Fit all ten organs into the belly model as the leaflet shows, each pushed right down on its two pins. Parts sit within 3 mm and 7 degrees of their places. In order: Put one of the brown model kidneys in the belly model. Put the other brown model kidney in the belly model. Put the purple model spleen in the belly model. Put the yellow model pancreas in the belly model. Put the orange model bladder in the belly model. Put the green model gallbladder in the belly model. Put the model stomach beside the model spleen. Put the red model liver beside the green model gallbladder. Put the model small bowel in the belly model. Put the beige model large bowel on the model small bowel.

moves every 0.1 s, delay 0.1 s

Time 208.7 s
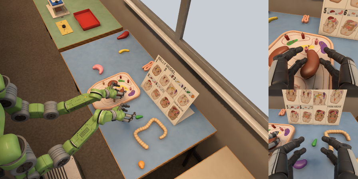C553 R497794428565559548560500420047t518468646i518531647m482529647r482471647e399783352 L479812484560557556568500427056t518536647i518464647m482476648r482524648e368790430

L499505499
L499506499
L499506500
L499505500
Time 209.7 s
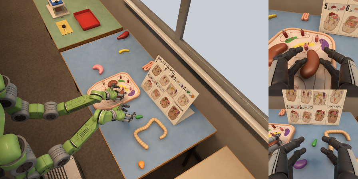C553 R497794428565559548560500420047t518468646i518531647m482529647r482471647e399783352 L479816484560557556568500427056t518536647i518464647m482476648r482524648e368792430

Lm500489500r500511500
Lm500493500r500506500
Lm500500499r500499499
Lm500504499r500496499
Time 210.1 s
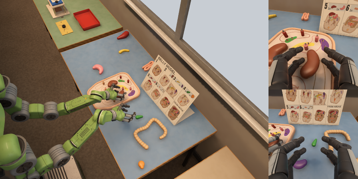C553 R497794428565559548560500420047t518468646i518531647m482529647r482471647e399783352 L479817484560558556568500427056t518536647i518464647m482466648r482534648e368792430

hold
L499500499
hold
hold
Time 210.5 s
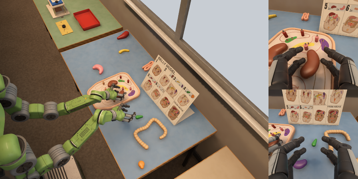C553 R497794428565559548560500420047t518468646i518531647m482529647r482471647e399783352 L479817484560557556568500427056t518536647i518464647m482470647r482530647e368792430

hold
R490506504499500501500t500495500i500505500m500507500r500493500 L499484500
R480514509499500502500t500489500i500511500m500513500r500487500 L498469503
R470521512498499502500t500484500i500516500m500518500r500482500 L493461518500501500500
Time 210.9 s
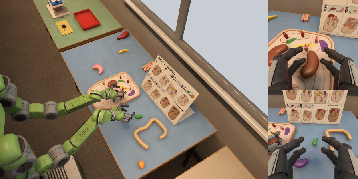C553 R494796429564560548560500420051t518466646i518533647m482532647r482468647e398784352 L479812484560557556568500427056t518536647i518464647m482470647r482530647e368791430

R466525513498499503500 L488463535499501501500
R469522511498500503500 L482468546499502501500
R477516508t500498500 L479475548
R487509504499500501500 L481484540500502501500
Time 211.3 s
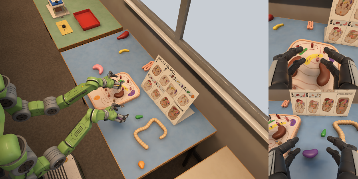C553 R481806434562563546560500420079t518452646i518547647m482547647r482453647e392787351 L474798500561558554566500425056t518536647i518464647m482470647r482530647e369786436

L485489528
L491493515
hold
hold
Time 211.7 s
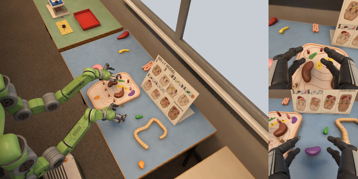C553 R479807435561564546560500420080t518452646i518548647m482548647r482452647e391787351 L469794510561559553565500424056t518536647i518464647m482470647r482530647e367784441

hold
hold
hold
R504513505500499500500t500497500i500504500m500504500r500496500
R508527509
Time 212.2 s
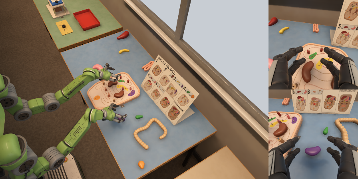C553 R479807435561564546560500420080t518452646i518548647m482548647r482452647e391787351 L469794510561559553565500424056t518536647i518464647m482470647r482530647e367784441

R507534506t500497500m500503500r500497500
R502532502
R499521499
hold
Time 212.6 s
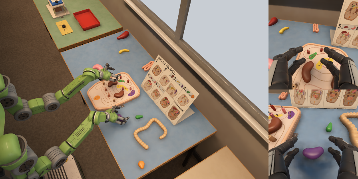C553 R482820438561565546561500421086t518449646i518551647m482551647r482449647e392790352 L469795510561559553565500424056t518536647i518464647m482470647r482530647e367784441

hold
hold
hold
Rt500504500i500496500m500492500r500508500
Rm500485500r500515500
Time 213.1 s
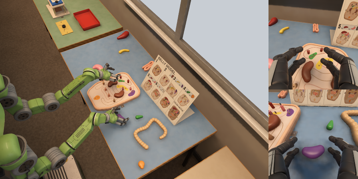C553 R482822438561564547561500421087t518449646i518551647m482551647r482449647e392791352 L469794510561559553565500424056t518536647i518464647m482470647r482530647e367784441

Ri500497500
hold
Rm500492500r500508499
Rm500488499r500512498
Rm500484499r500516498
Rm500483498r500517498
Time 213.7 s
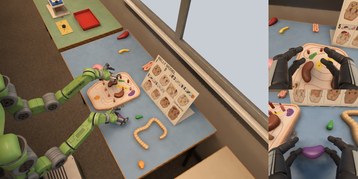C553 R482822438561564547561500421080t518452646i518548647m482540647r482460647e392791352 L469794510561559553565500424056t518536647i518464647m482470647r482530647e367784441

hold
Rm500483497
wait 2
R499484500
R499468499
R500462499
R499468499
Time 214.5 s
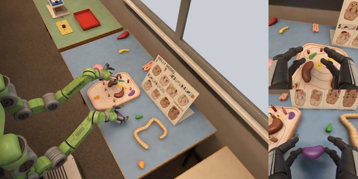C553 R482816438561564547561500421080t518452646i518548647m482539647r482460647e392789352 L469794510561559553565500424056t518536647i518464647m482470647r482530647e367784441

R500480500
hold
R500499499
hold
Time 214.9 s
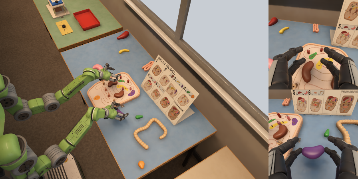C553 R482807438561564547561500421080t518452646i518548647m482539647r482460647e393786353 L469794510561559553565500424056t518536647i518464647m482470647r482530647e367784441

hold
B505501500
B514502500
B524503500
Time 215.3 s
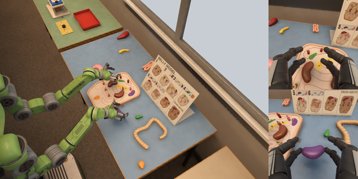C553 R483807438561564547561500421080t518452646i518548647m482539647r482460647e394786354 L469794511561559553565500424056t518536647i518464647m482470647r482530647e368784442

B532505500
B540506500
B547507500
R499499500 B551508500
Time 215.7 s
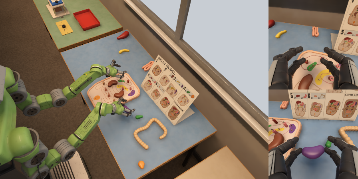C553 R495807447561564547561500421080t518452646i518548647m482539647r482460647e405786362 L482794520561559553565500424056t518536647i518464647m482470647r482530647e378784450

B553508500
B553508500
B552508500
B549507500
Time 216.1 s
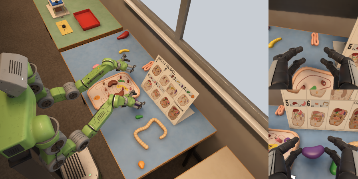C553 R513807462561564546561500421080t518452646i518548647m482539647r482460647e422786375 L500795534561559553565500424056t518536647i518464647m482470647r482530647e396784464

B544506500
B538506500
B530505499
B520503500
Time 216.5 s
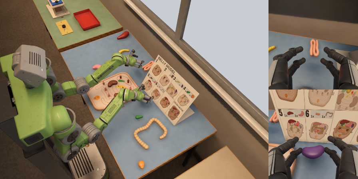C553 R528807473561565546561500421080t518452646i518548647m482539647r482460647e438786387 L515795545561559553565500424056t518536647i518464647m482470647r482530647e411784475

B510501500
hold
hold
hold
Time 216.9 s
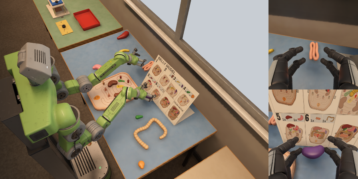C553 R531807475561564546561500421080t518452646i518548647m482539647r482460647e442786390 L518794547561559553565500424056t518536647i518464647m482470647r482530647e416784479

hold
hold
hold
hold
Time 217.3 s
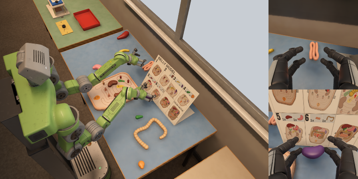C553 R531807475561564546561500421080t518452646i518548647m482539647r482460647e442786390 L518795548561559553565500424056t518536647i518464647m482470647r482530647e416784479

hold
hold
R499499501500499500500
R497499510500493500500
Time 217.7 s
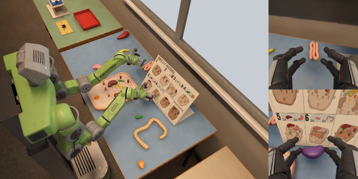C553 R531807475561564547561500421080t518452646i518548647m482539647r482460647e442786390 L518794547561559553565500424056t518536647i518464647m482470647r482530647e416784479

R494498521500485500500
R490496530500476500500
R485494535501470500500
R480495534501467500500
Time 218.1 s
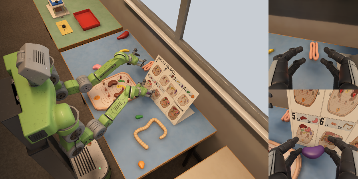C553 R528806485547565560579499439080t518453646i518548647m482539647r482460647e445785393 L518794547561559553565500424056t518536647i518464647m482470647r482530647e416784479

R477495529500466500500
R475496522500465500500
R474496516501465501500
R473497508501466501500
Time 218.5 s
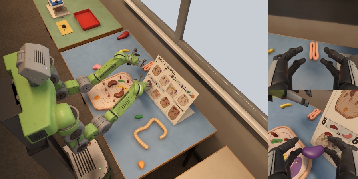C553 R517805498513565575599499484080t518453646i518548647m482539647r482460647e453781398 L518794547561559553565500424056t518536647i518464647m482470647r482530647e416784479

R473497502501466501500
R475498494500465501500
R477499487500465500500
R479502481500466500500
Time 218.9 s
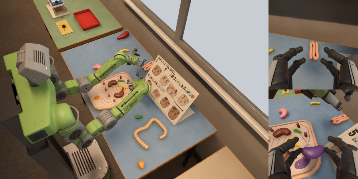C553 R505804498475564572594499533080t518453646i518548647m482539647r482460647e461776403 L518794547561559553565500424056t518536647i518464647m482470647r482530647e416784479

R483506477500468501500
R489512481500477501500
R494516488500487501500
R496512493499494500500
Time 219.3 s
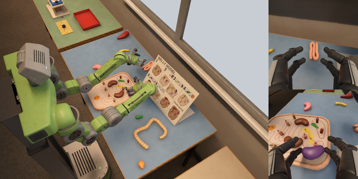C553 R499809490450564558575499566080t518453646i518548647m482539647r482460647e469770406 L518794547561559553565500424056t518536647i518464647m482470647r482530647e416784479

R498504497
hold
R499500499
hold
hold
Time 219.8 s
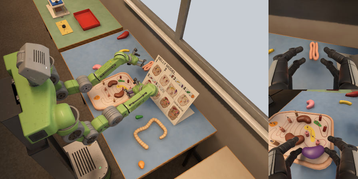C553 R498811489448565556573500569080t518453646i518548647m482539647r482460647e470770406 L518794547561559553565500424056t518536647i518464647m482470647r482530647e416784479

hold
hold
R499498499
hold
hold
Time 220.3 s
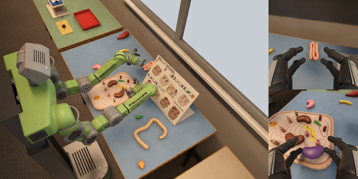C553 R498811489448565556573500569080t518453646i518548647m482539647r482460647e470770406 L518794547561559553565500424056t518536647i518464647m482470647r482530647e416784479

hold
R498502500
R497505500501499500500
R497507500
R499506500
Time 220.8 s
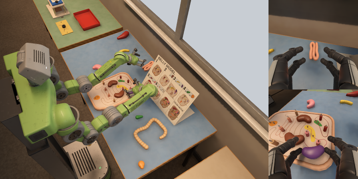C553 R498813489447564556572499569080t518453646i518548647m482539647r482460647e470771406 L518794547561559553565500424056t518536647i518464647m482470647r482530647e416784479

R499506500
R499506499
R499505499
R499504499
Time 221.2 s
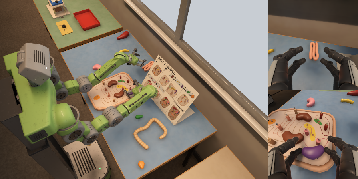C553 R498815490447564556572499569080t518453646i518548647m482539647r482460647e470772407 L518794547561559553565500424056t518536647i518464647m482470647r482530647e416784479

hold
hold
hold
Rm500509500r500494500
Rm500513499r500491500
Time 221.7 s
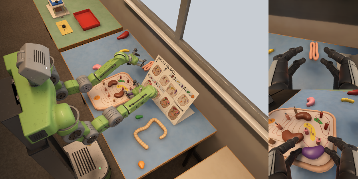C553 R498816490447564556572499569080t518453646i518548647m482539647r482460647e470773407 L518794547561559553565500424056t518536647i518464647m482470647r482530647e416784479

Rm500517499r500489500
Rm500507499r500495499
Rm500497500r500502500
Rm500492501r500505500
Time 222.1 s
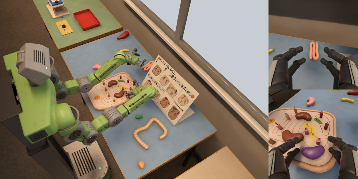C553 R498816490447564556572499569080t518453646i518548647m482553646r482451647e470773407 L518794547561559553565500424056t518536647i518464647m482470647r482530647e416784479

Rm500493501
hold
hold
R500484499 L496501512500501500500t500495500i500505500m500501500r500499500
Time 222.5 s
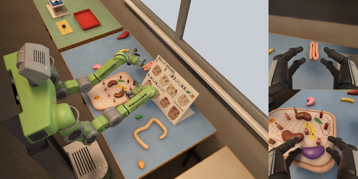C553 R498816490447564556572499569079t518453646i518548647m482546647r482455647e470773407 L518794547561559553565500424056t518536647i518464647m482470647r482530647e416784479

R501467501500502501500m500499500 L492504526500502500500
R508457510502509502500 L486507540500503500500t500495500i500505500
R515456519503516503500 L481508549500503499500t500499500i500502500m500502500r500498500
R519465521503517503500 L475509553501504499500t500495499i500507499m500508498r500492498
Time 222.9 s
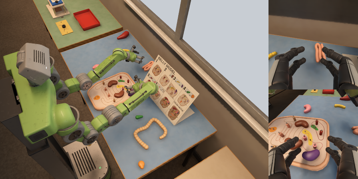C553 R500803493451562561578500562080t518453646i518548647m482545647r482455647e470769406 L514797560563559551563500422047t518531647i518469647m482471647r482529647e415783484

R517477517503515502500 L472509553501504499500t500498500i500502500m500500499r500500499
R510490509502509501500 L469509551501504499500m500498500r500502500
L466509548500503499500m500496501
R499499499501501500500 L462509546500503500500
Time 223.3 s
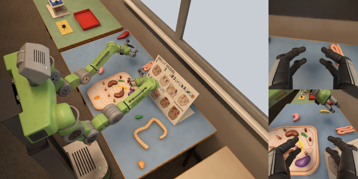C553 R507795499461559571588501548080t518453646i518548647m482545647r482455647e471766407 L503801583566558547558500419042t518529647i518471647m482472646r482528646e412782495

L459508544501504500500
L457508540501504500500
L458507535500503499500
L466506527500502499500
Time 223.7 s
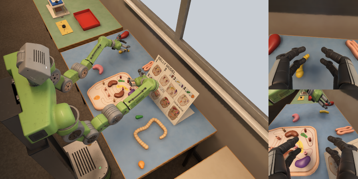C553 R507794499462559571588500547080t518453646i518548647m482545647r482455647e470767407 L486806602569558544554500416042t518529647i518471647m482471647r482529646e405779506

L476504518
L487501508
L495499501
R500499498
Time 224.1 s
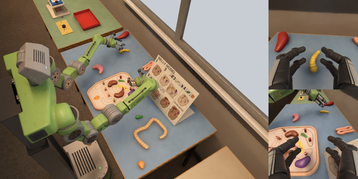C553 R507795499462559571588500547080t518453646i518548647m482545647r482455647e470767407 L477807609570557543552499415042t518529647i518471647m482471647r482529646e401778512

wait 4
L500498498
hold
hold
L500499498500501500500
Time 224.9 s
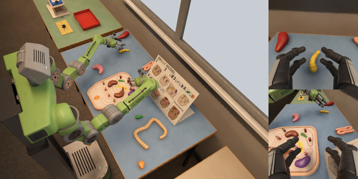C553 R507794499462559571588500547080t518453646i518548647m482545647r482455647e470767407 L477807609570557543553500415042t518529647i518471647m482471647r482529646e401778512

hold
hold
L504512502501498500500
L508526506501497501500
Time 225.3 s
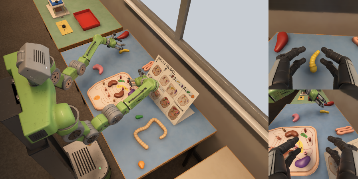C553 R507795499462559571588500547080t518453646i518548647m482545647r482455647e470767407 L477807609570557542552500415042t518529647i518471647m482471647r482529646e401778512

L506533504
L502531501
L499521499
hold
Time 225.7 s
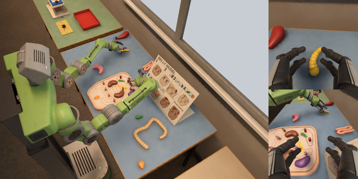C553 R507795499462559571588500547080t518453646i518548647m482545647r482455647e470767407 L480820611569558544554500416042t518529647i518471647m482471647r482529646e403780513

hold
hold
L500499499
hold
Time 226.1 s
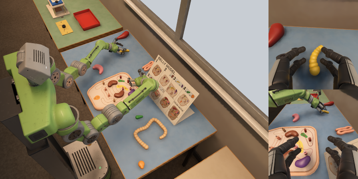C553 R507794499462559571588500547080t518453646i518548647m482545647r482455647e470767407 L479822611569558545554501416042t518529647i518471647m482471647r482529646e403780513

Lt500512500i500490500m500509500r500491500
Lt500520500i500484501m500510501r500490501
Li500484500m500510500r500490500
Li500487500m500509500r500491500
